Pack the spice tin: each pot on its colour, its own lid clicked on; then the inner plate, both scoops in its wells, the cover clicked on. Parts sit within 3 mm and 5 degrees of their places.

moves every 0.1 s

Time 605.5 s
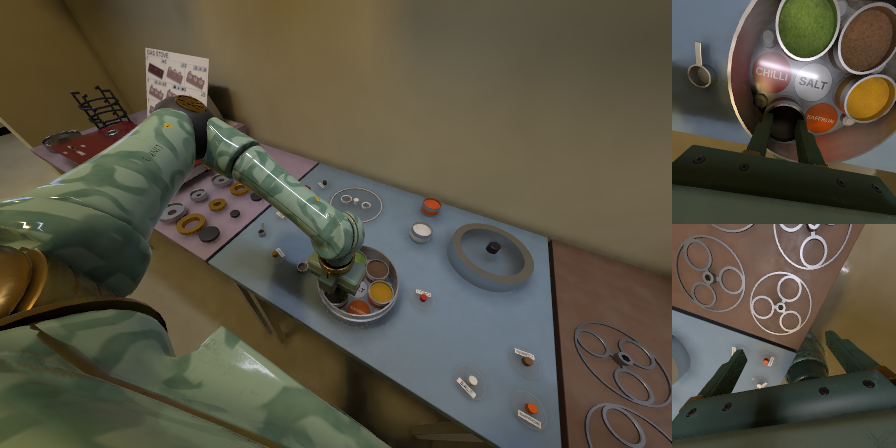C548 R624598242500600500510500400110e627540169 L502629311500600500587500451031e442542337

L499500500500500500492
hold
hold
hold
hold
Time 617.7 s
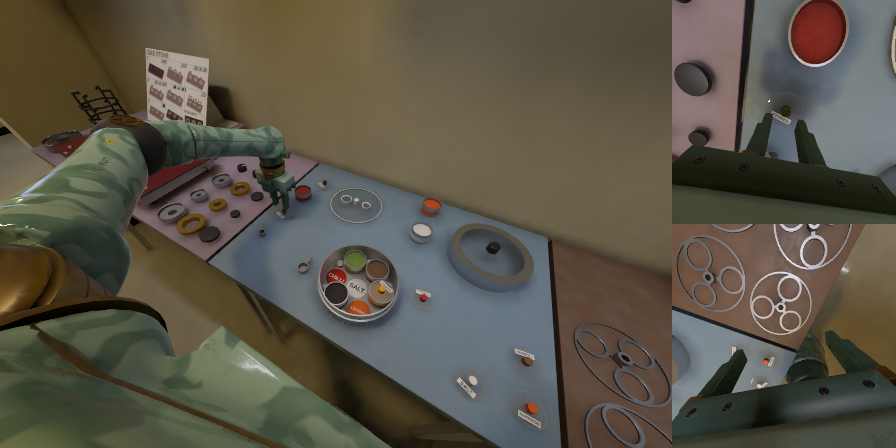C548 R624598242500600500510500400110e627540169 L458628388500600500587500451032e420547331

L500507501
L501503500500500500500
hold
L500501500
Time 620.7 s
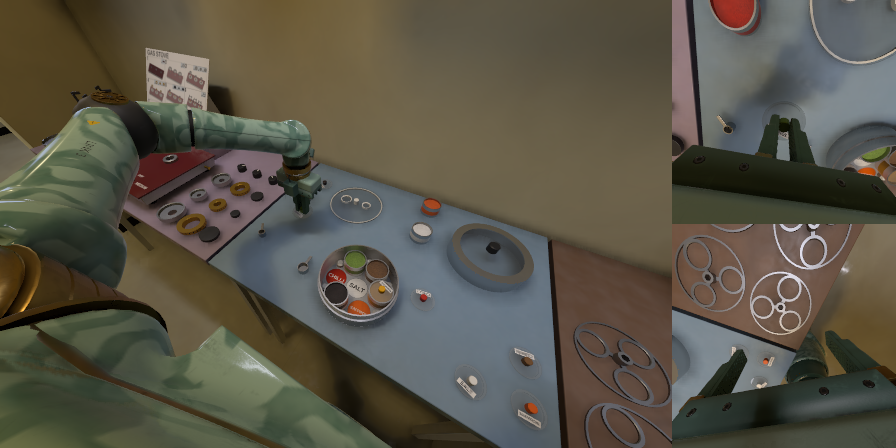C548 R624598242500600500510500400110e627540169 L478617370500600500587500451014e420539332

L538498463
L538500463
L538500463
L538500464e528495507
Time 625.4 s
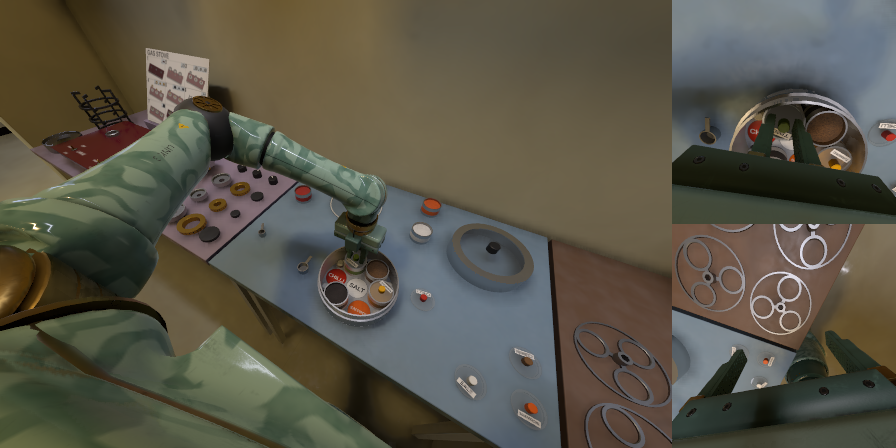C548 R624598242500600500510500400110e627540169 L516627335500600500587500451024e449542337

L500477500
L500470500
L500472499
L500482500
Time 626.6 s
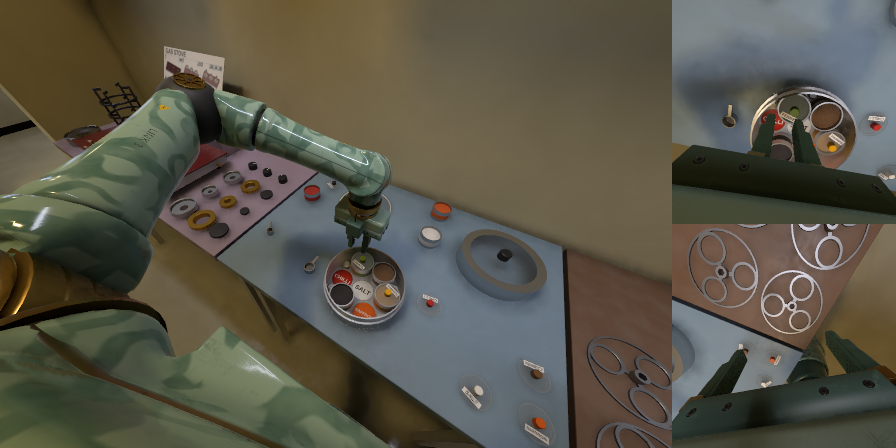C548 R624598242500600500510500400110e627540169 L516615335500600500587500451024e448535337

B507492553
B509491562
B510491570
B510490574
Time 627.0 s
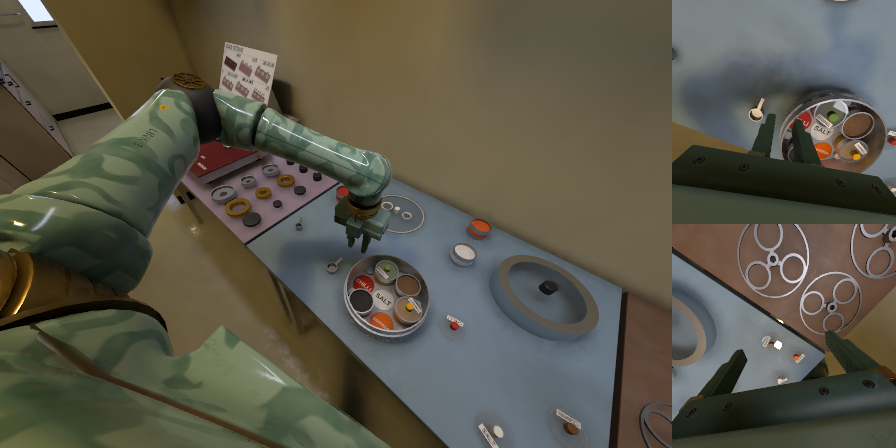C548 R624598242500600500510500400110e624540166 L515615335500600500587500451024e450535338

B511490578
B511489580
B511489578
B510490574
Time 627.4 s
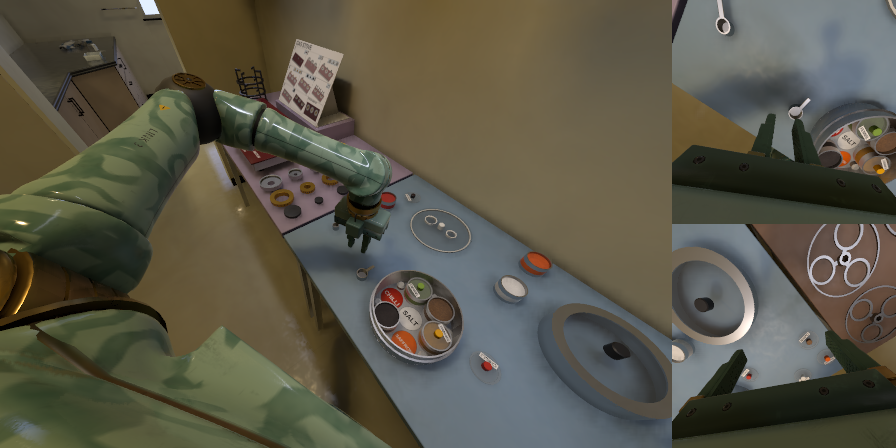C548 R624598242500600500510500400110e627540169 L516615335500600500587500451024e447535337

B510491569
B508492561
B507493550
B506494541
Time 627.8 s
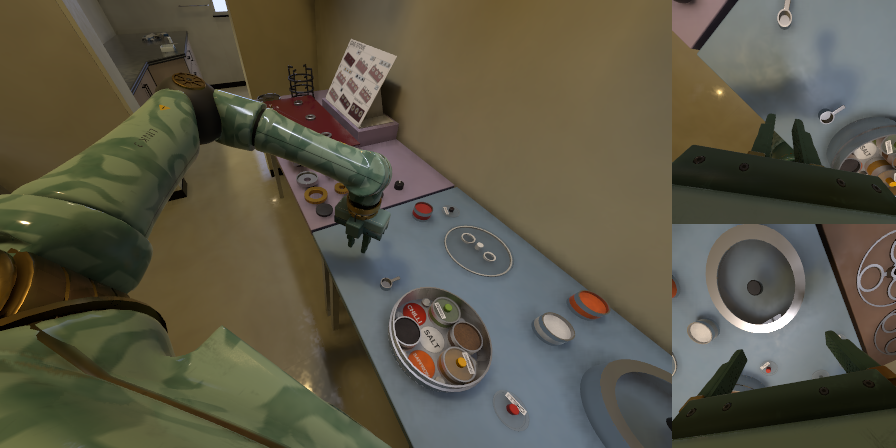C548 R624598242500600500510500400110e627540169 L516615335500600500587500451024e448535337

B504496528
B502498516
hold
hold
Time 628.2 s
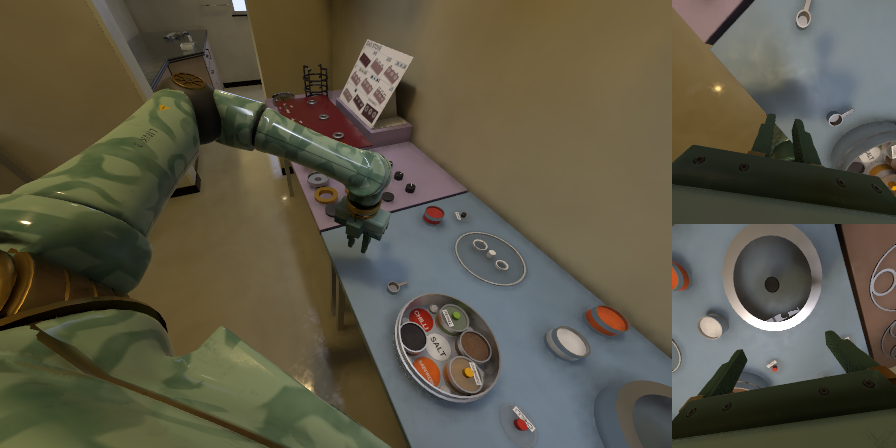C548 R624598242500600500510500400110e627540169 L516615335500600500587500451024e448535337

hold
hold
hold
hold
R500500510500500500460 L498489500
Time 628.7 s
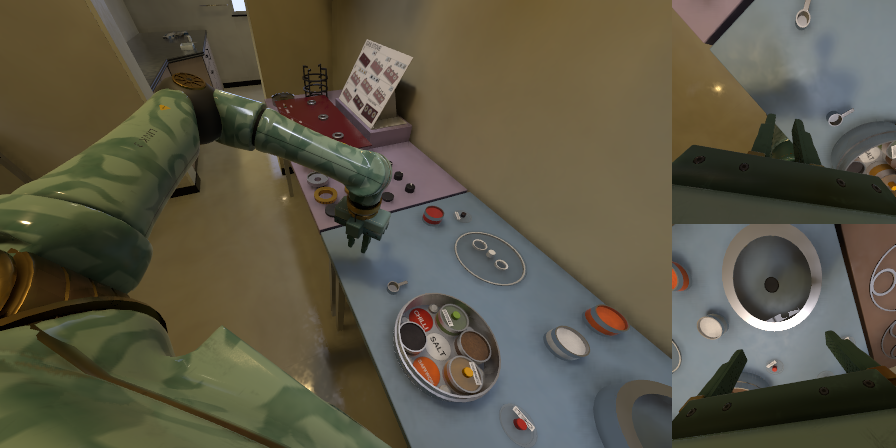C548 R624598242500600500510500400110e627540169 L516615335500600500587500451024e448535337

R500500522500500500460 L495478500
R500499534500500500460 L486470502
R500499543500500500460 L475468503
R500500550500500500460 L464472504
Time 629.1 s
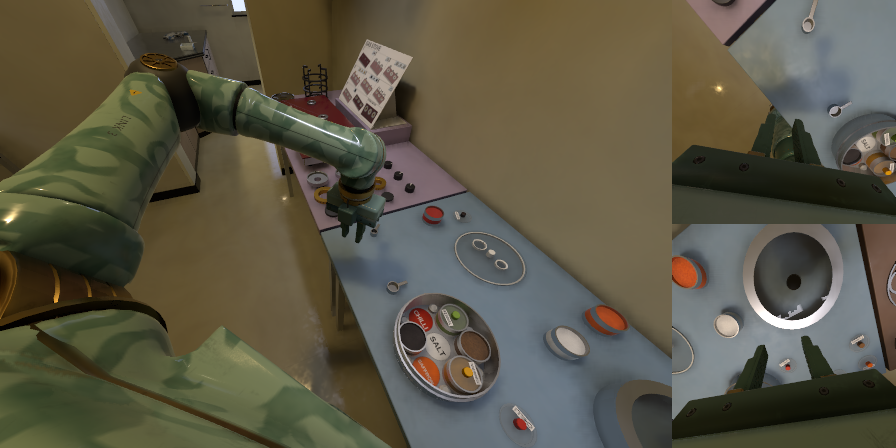C548 R624598255500600499510499400032e631535183 L510604335500600501587500451024e440528336

R500503554501500500489 L456479504
R500510552501500500500 L452487504
R500519549 L450491504
R500531541 L449495504
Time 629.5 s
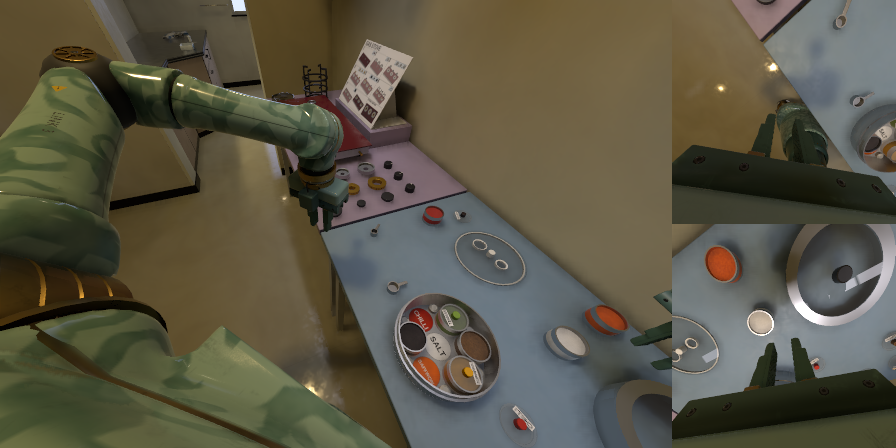C548 R625602277500600499510499400021e632534207 L491597337501600501587500451024e420527330

R500541530 L449498504499500501500
R501542517 L449500504
R501538508 L449500504
R501527503 L449501504
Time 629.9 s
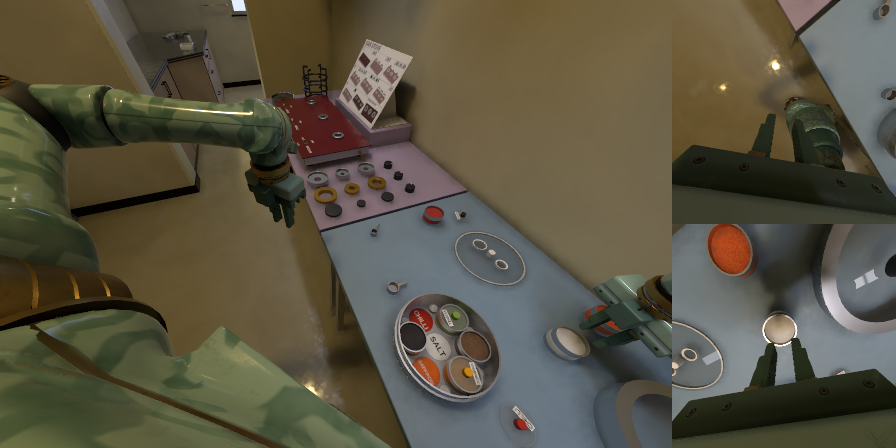C548 R624619286500600499510499400021e631541218 L470596339501600500587499451024e400532319

R500516501 L450501504
R500508500 L454500504
R500504499 L462500503
L477500501
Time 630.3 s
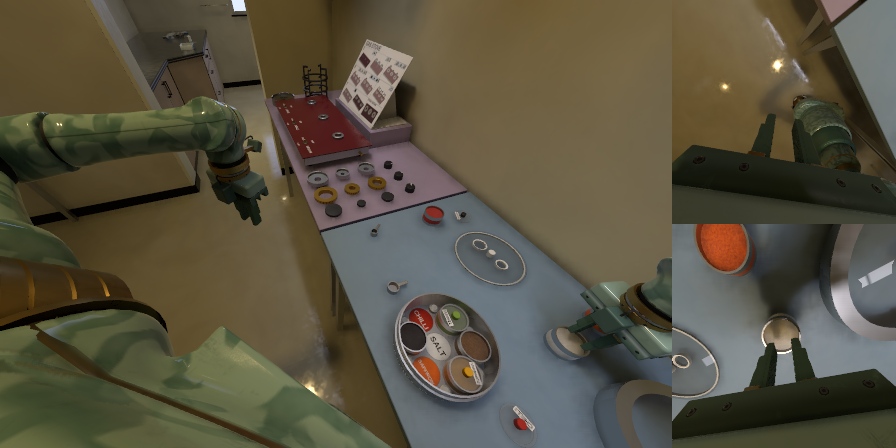C548 R625624287500600500510500400021e630544219 L451597341501600500587500451024e387539306

hold
hold
hold
R502507501
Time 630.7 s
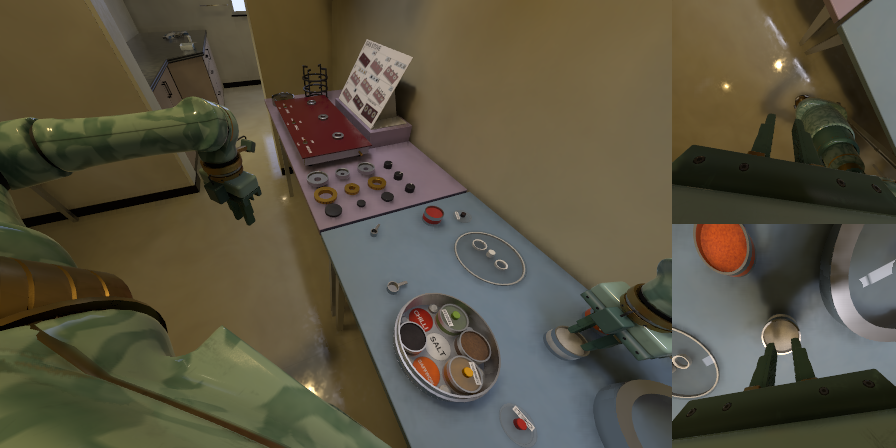C548 R625624287500600500510500400021e630544219 L449597341500600500587500451024e386540305

R503514502 L499500500
R502515502
R501511501e499502503
R500507500
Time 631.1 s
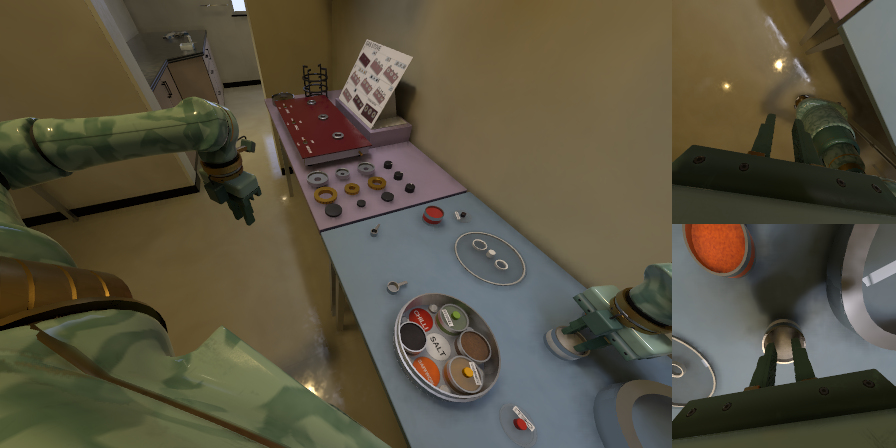C548 R625630287500600500510500400021e630546221 L449597341500600500587500451024e386540305

R500503499500500500514
hold
R500500499
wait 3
R499492500
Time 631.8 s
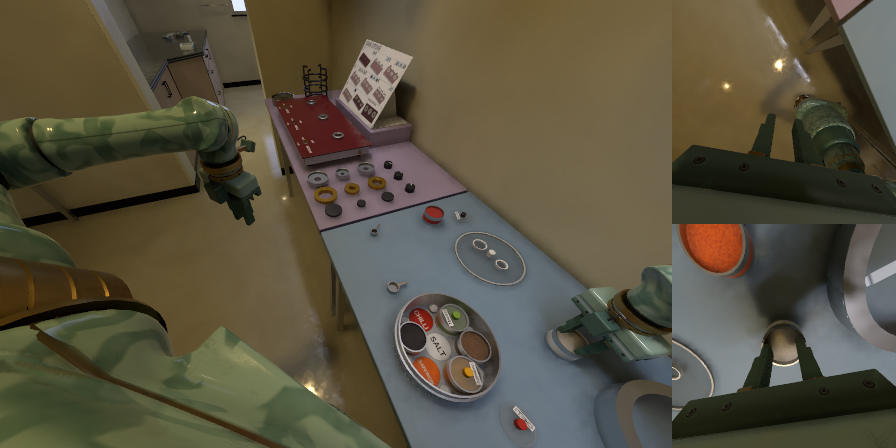C548 R626630287500600500510500400032e630546221 L449597341500600500587500451024e386540305

R497484500
R492473500
R485467499
R473466500
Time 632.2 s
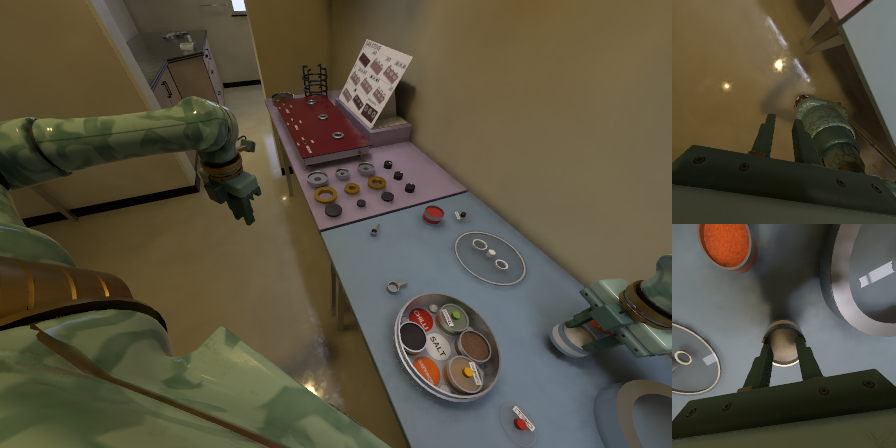C548 R622621287500600500510500400032e630541219 L449597341500600500587500451024e386540305

R462470500
R454477499
R450485499
R447492499
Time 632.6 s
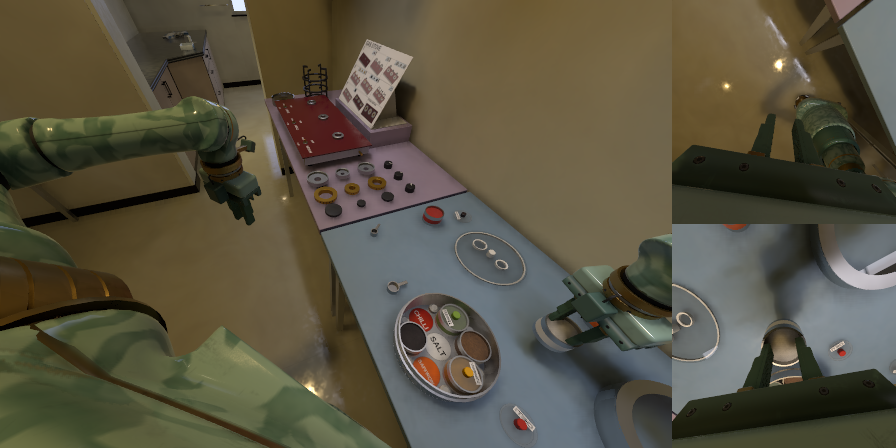C548 R607611287500600500510500400032e630537221 L449597341500600500587500451024e386540305

R446495500
R447498499
R448499499
R447500499
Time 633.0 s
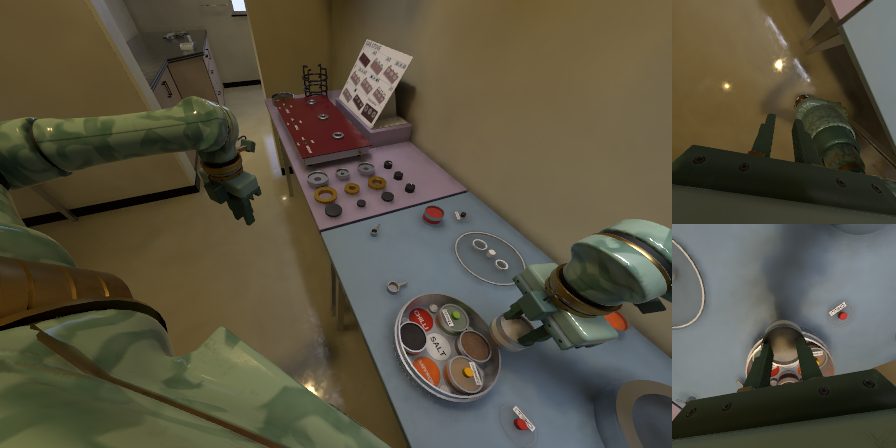C548 R581610287500600500510500400032e626537232 L449597341500600500587500451024e386540305

R448501499500500500500
R453502499
R461503499
R474504499
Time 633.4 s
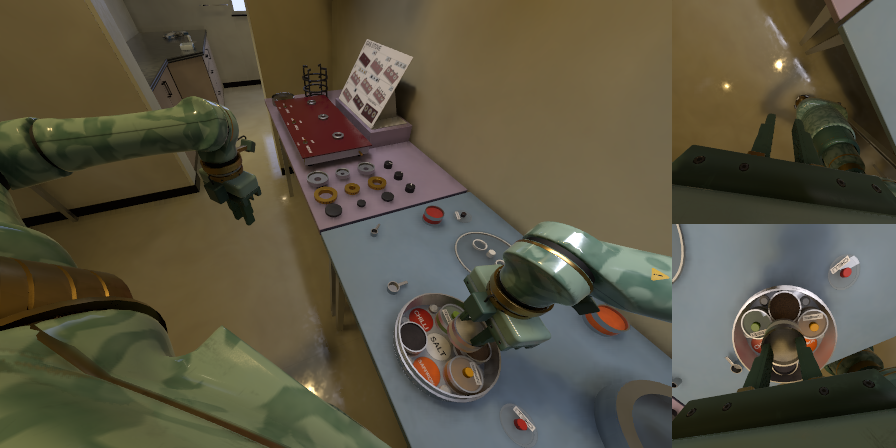C548 R562611286500600500510500400032e619540245 L449597341500600500587500451024e386540305

R485504500
R494504500
hold
R500501499
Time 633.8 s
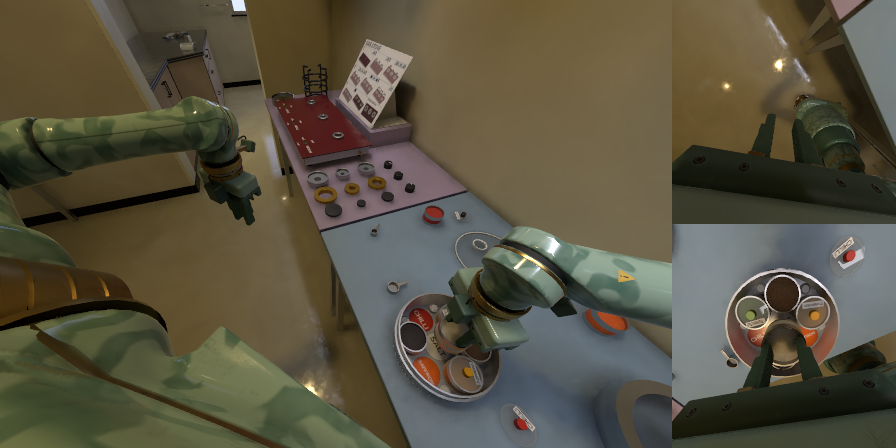C548 R557613286500600500510500400032e616541247 L449597341500600500587500451024e386540305

hold
hold
hold
R500501501
R499505502
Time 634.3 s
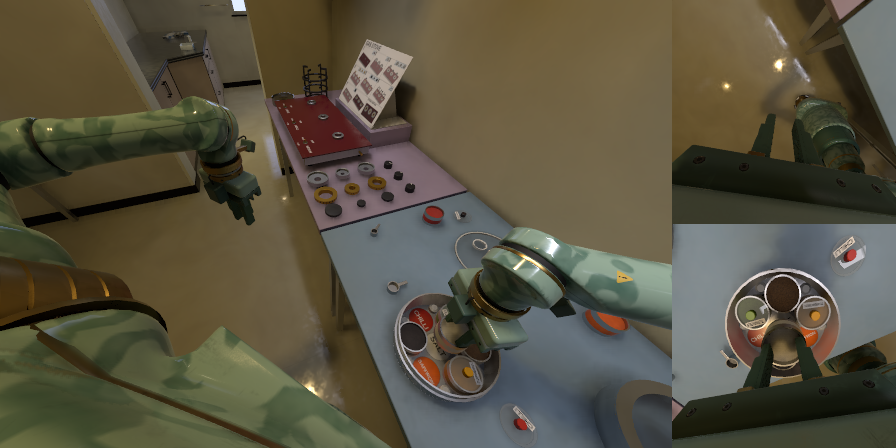C548 R557613286500600500510500400032e616541247 L449597341500600500587500451024e386540305

R499511501
R499516500
R499521499
R500522499
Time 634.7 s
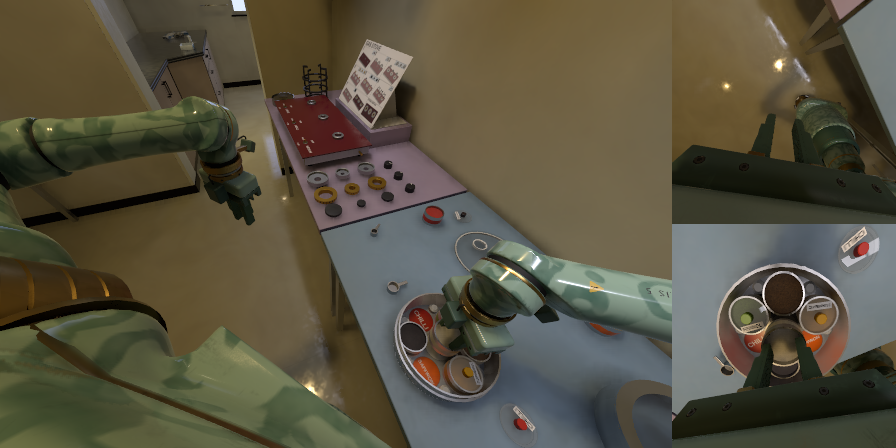C548 R557621287500600500510500400032e615545248 L449597341500600500587500451024e386540305

R500521500
R500517500
R500513500
R500510499
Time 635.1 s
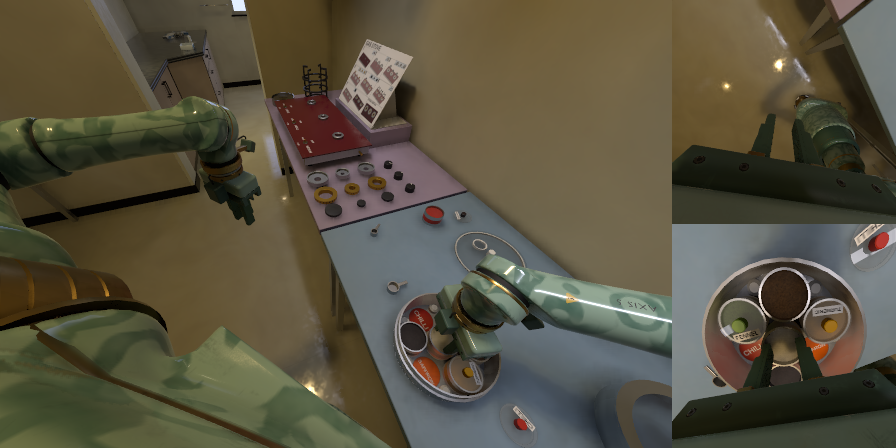C548 R557628287500600500510500400032e615550249 L449597341500600500587500451024e386540305

R499506499
R500503500
hold
hold
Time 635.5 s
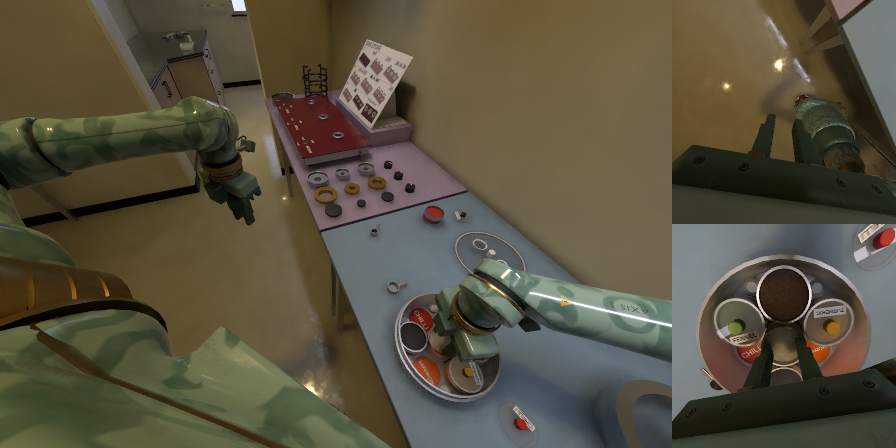C548 R557630287500600500510500400032e614551249 L449597341500600500587500451024e386540305

R500499500501500500492
hold
R500500499500500500500
R500500499
hold
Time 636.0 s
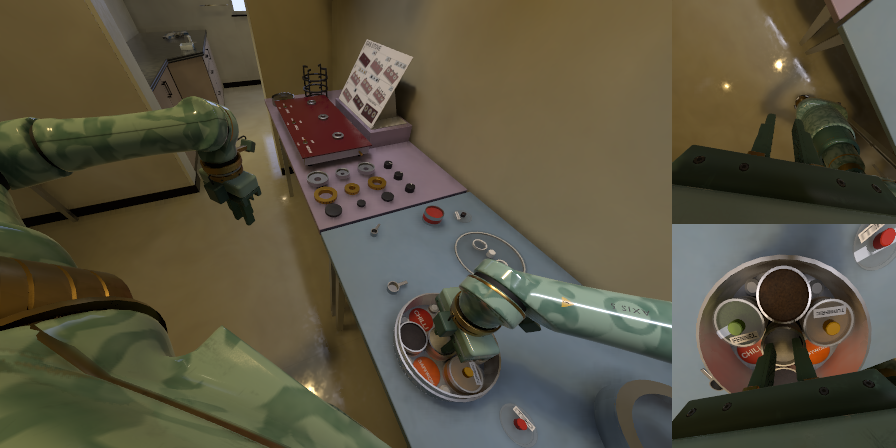C548 R557630287500600500510500400024e615551249 L449597341500600500587500451024e386540305

hold
R500489500
R502478500500500500497
R511472501
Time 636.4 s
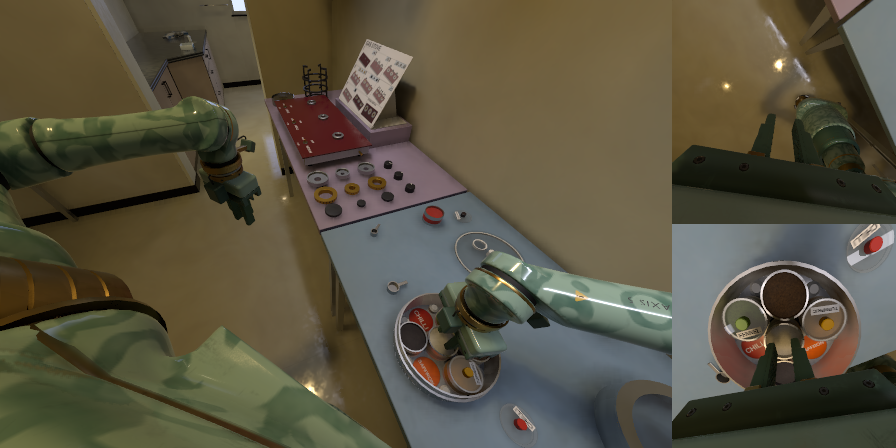C548 R558624287500600500510500400021e615548248 L449597341500600500587500451024e386540305

R523474502
R539483504
R551493505
R555499506
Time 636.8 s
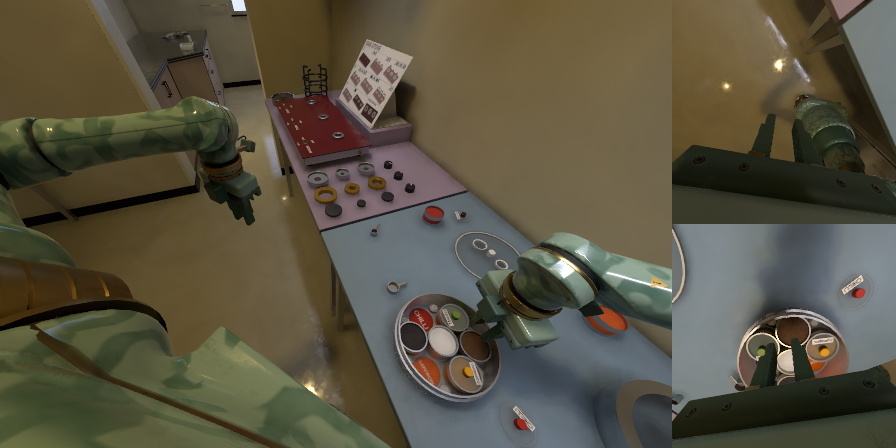C548 R573618289500600500510500400021e622542239 L449597341500600500587500451024e386540305

R556500507
R556500507
R557500506
R556500506
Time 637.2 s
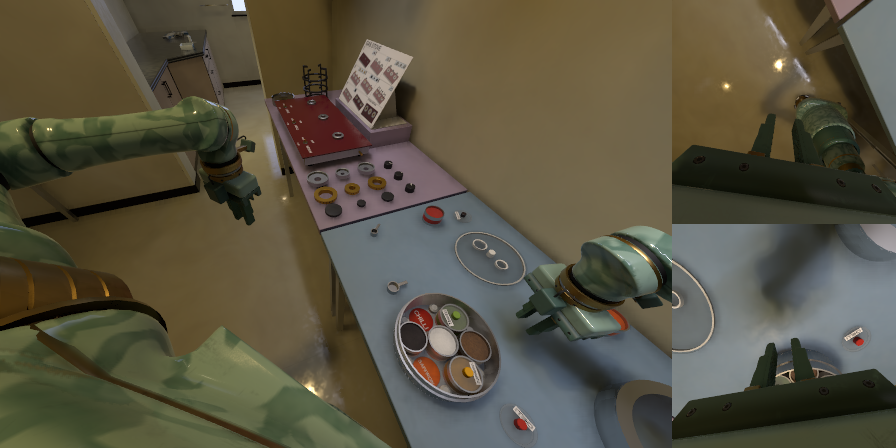C548 R600618292500600500510500400021e627540229 L449597341500600500587500451024e386540305

R556500507
R556500507
R556500507
R557501507
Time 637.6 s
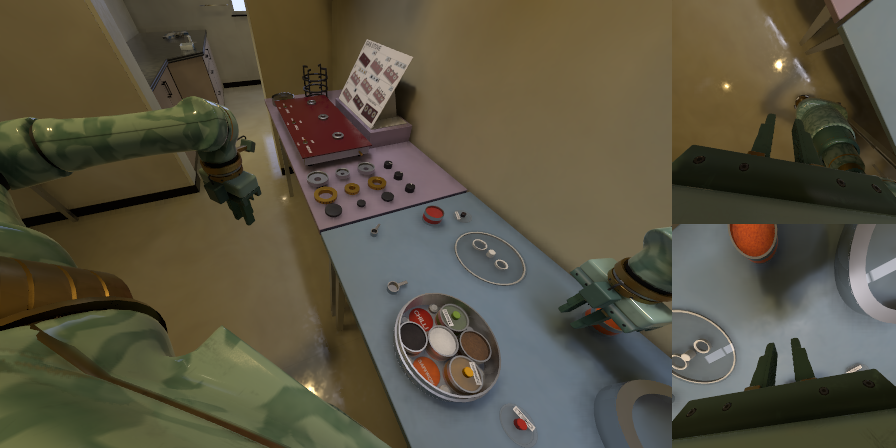C548 R624618295500600500510500400021e628540226 L449597341500600500587500451024e386540305

R557502507500500500500
R556504507
R553506507
R547510506
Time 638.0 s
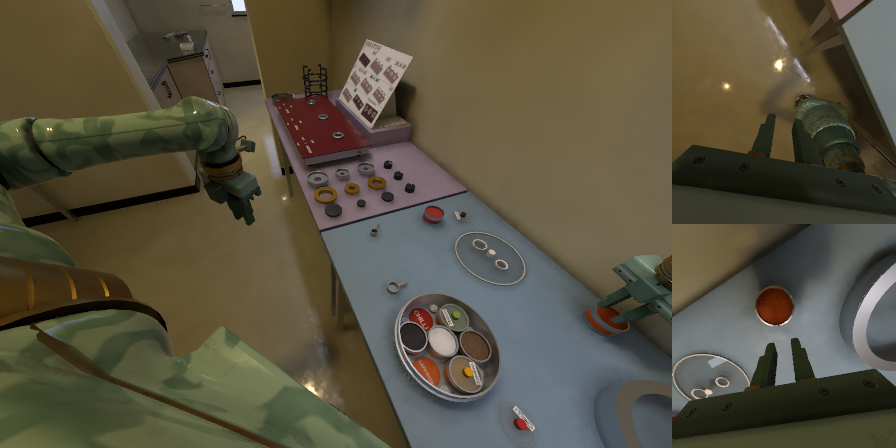C548 R647620298499600500510500400021e626543231 L449597341500600500587500451024e386540305

R537512505
R523512503
R510511502
R503508501
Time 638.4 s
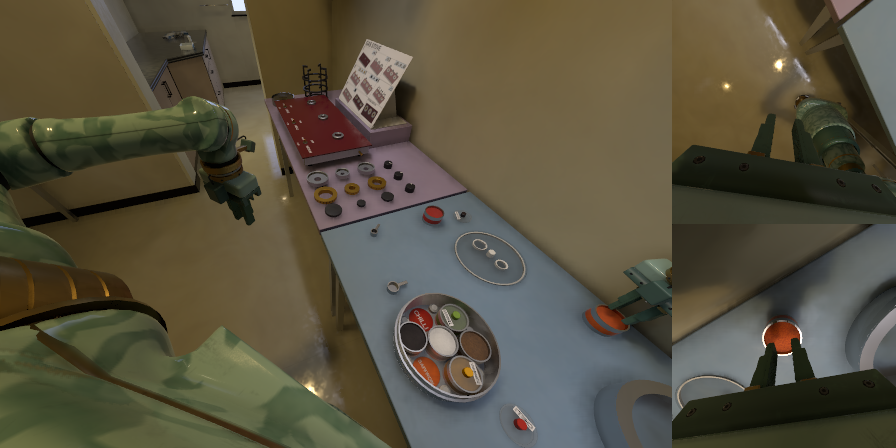C548 R656625299499600500510500400021e622549238 L449597341500600500587500451024e386540305

hold
R499501500
hold
R500500500
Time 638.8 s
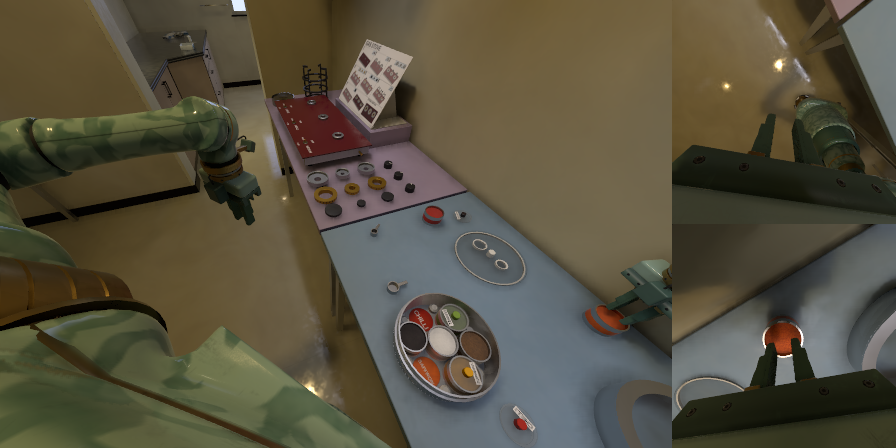C548 R655625299500600500510500400021e622549239 L449597341500600500587500451024e386540305

hold
hold
R500504500
R501509500
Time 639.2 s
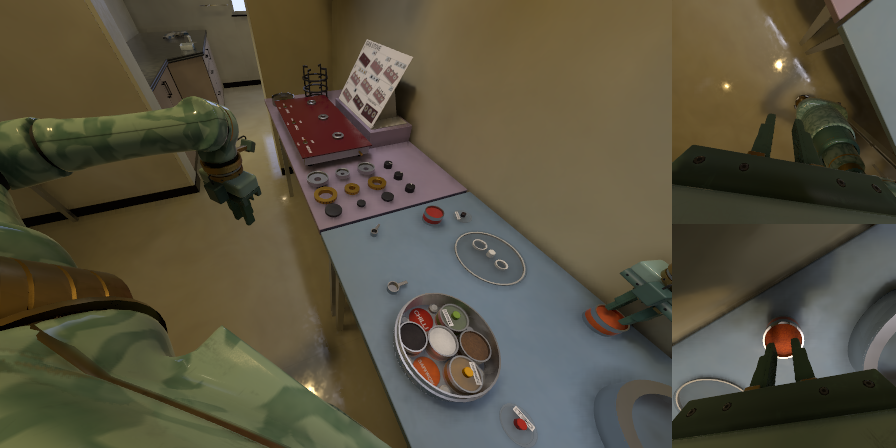C548 R656626299500600500510500400021e621550239 L449597341500600500587500451024e386540305

R501510500
R501508500
R500506500
R500504500500500500514
